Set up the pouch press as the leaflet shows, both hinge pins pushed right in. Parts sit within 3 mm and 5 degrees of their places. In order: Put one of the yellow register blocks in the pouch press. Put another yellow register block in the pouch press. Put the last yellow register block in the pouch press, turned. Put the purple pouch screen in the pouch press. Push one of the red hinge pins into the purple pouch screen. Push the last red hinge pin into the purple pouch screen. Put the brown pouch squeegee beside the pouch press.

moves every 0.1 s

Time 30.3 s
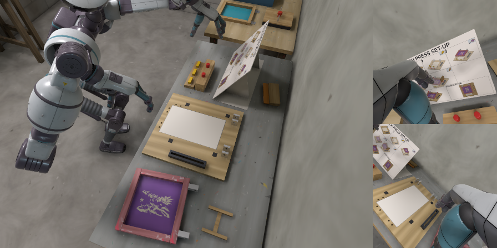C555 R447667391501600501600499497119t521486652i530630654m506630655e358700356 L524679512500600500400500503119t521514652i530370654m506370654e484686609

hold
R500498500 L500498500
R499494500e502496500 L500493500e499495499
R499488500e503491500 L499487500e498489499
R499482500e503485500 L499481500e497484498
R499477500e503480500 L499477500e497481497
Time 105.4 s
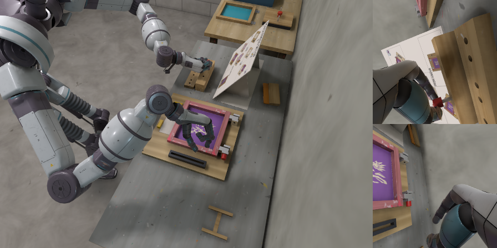C555 R513695364519583448595499532014t521534653i523581655m509554593e394705332 L527722514568529567430501571004t522459653i524424654m509445580e427685598

L500472499499500501500m500499498e504488504
R500499500 L500474498497499502500e503489503
L500480498493498505500e503491502
L499489497488497508500e502495501
L499496496484496510500e501497501
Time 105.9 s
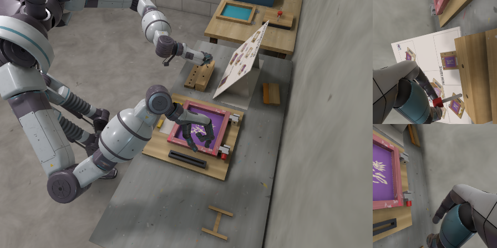C555 R513695364519583448595499532014t521534653i523581655m509554593e394705332 L527713512563542565427504569005t521459653i524424654m509444579e428681600

L500498496483496510500
L500499496483496511500
L500499497484496511500
L500499497484496511500
L500499497483496510500
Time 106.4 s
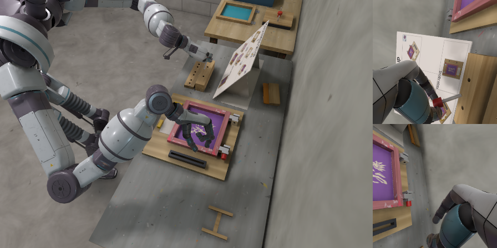C555 R513695364519583448595499532014t521534653i523581655m509554593e394705332 L526714510548570553421508561005t521459653i524424654m509444579e428680600

L500500497483496510500
L501499497483496510500e498497504
L501500498483496511500
L501499498483496511500
L500501498483497511500
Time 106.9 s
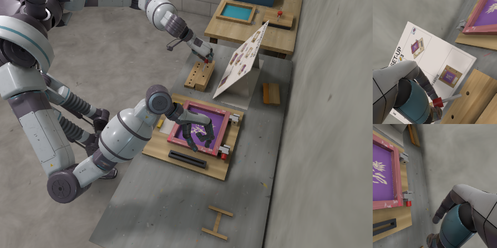C555 R513695364519583448595499532014t521534653i523581655m509554593e394705332 L526715508531590532416510553005t521459652i524424654m509444579e427680602

L500501498484496510500
L500501498484496510500
L500501497483496511500
L501501498483496511500
L501502498483496510500
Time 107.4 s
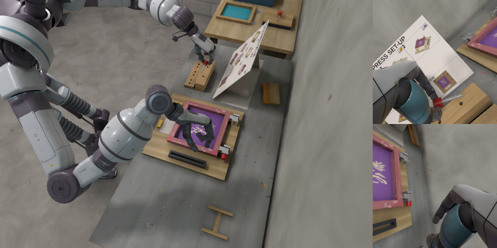C555 R513695364519583448595499532014t521534653i523581655m509554593e394705332 L525716505512599506410508544005t521459652i524424654m509444579e425681603

L501503499483496510500e494503505
L500505499483496510500
L500506499484496511500
L500508498484496511500
L501513499486497508500t504482494
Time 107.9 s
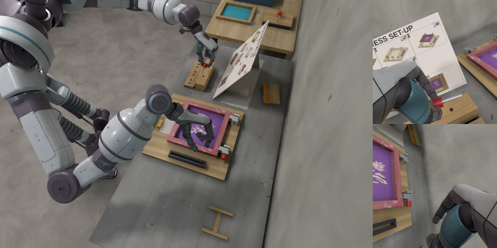C555 R513695364519583448595499532014t521534653i523581655m509554593e395705332 L524719503494597478407503536005t521459652i524424654m509444579e422684604

L500520499491498505500
L500520500495499502500
L500513499498500501500
L500506500
hold
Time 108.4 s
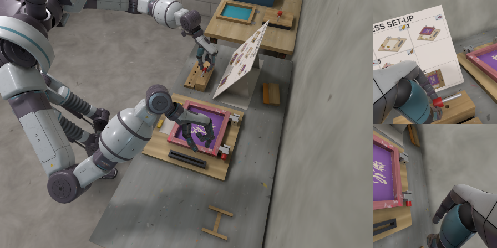C555 R513695364519583448595499532014t521534653i523581655m509554593e395705332 L524725503491595471406502535005t522459652i524424654m509444579e419689604

hold
hold
L501503501500499500500
L501506502
L501508502500499501500
L501508502500499501500
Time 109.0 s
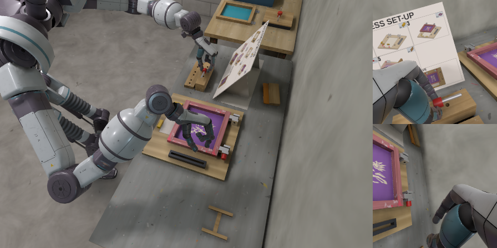C555 R513695364519583448595499532014t521534653i523581655m509554593e395705332 L524728504491595471406501534005t522459652i524424654m509444579e419689604

L501507501500498501500
L500507501
L500504501
L500503501
L500503500
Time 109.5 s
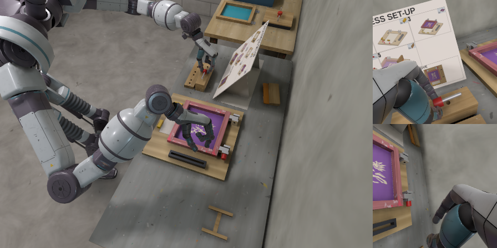C555 R512695364519583448595499532014t521534653i523581655m509554593e395705332 L525730504491595471405500532005t523459652i524424654m509444579e419690603

hold
hold
Lt500491497i501510497
Lt499500500i500501500
Lt500501500i500499500
hold
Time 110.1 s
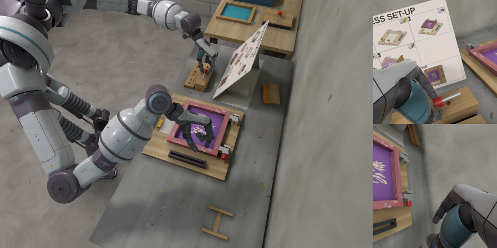C555 R513695364519583448595499532014t521534653i523581655m509554593e395705332 L525730504491595471405500532006t523459652i524422655m509444579e419690603

Lt500501500i500500499
Lt500502500i500499500
Lt500503500i500499500
Lt500504501
L499502499502500499500
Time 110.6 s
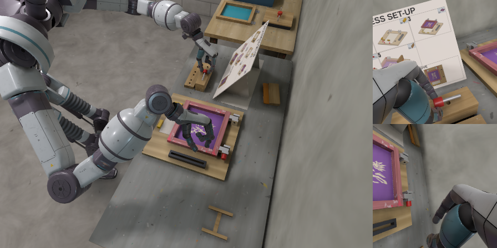C555 R513695364519583448595499532014t521534653i523581655m509554593e395705332 L525730504491595471405501532008t524461652i524421654m509444579e419690603

L499502498506500498500t500504501
L498502497511500496500t499504501
L498502496516500495500e511492494
L498502495518500494500t499505501
L498502495519501494500t498505501
